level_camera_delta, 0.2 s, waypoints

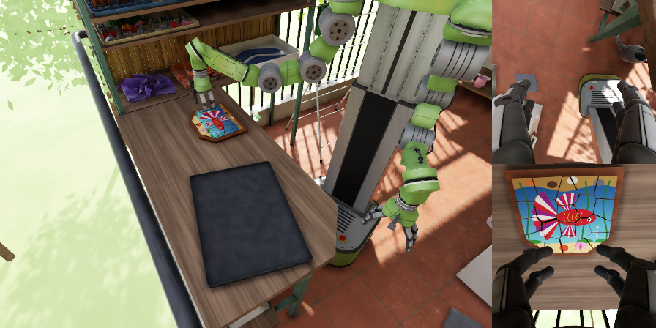R -194 732 1084, -1 100 0, 50 1 -87, 63, tips 18 -38 140, 18 41 142, -18 41 142, -18 -41 142. L 463 833 500, 0 100 0, -73 0 68, 126, tips 18 74 147, 18 -74 147, -18 -74 147, -18 74 147. Base. Camera 872, -1 72 70, 100 1 0

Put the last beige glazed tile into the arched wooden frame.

R560468464499574499554t500470507i500528506m500527506r500472506 L500500499500500500500
